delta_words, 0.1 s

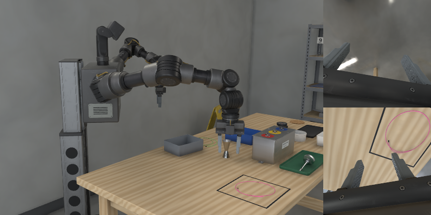R 273 467 1328, 0 100 0, 99 0 -16, 60. L -17 479 2308, 0 100 0, -9 0 100, 110. Base. Camera 631, 0 21 98, 100 0 0

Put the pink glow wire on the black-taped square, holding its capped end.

done
